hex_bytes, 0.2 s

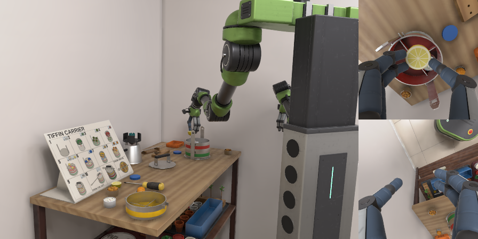R 602 311 1747, 0 100 0, -69 0 -72, 56, tips 0 -37 145, 12 36 146, -12 36 147. L 86 357 1869, -8 100 -4, -43 0 90, 35, tips 0 27 145, 12 -28 147, -12 -23 145. Base. Camera 1342, 0 15 99, 100 -2 0

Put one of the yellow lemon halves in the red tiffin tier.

8008008008008008008EB8008008008008008008008008008048058CE800800800D55800800800800800800800800800800800800
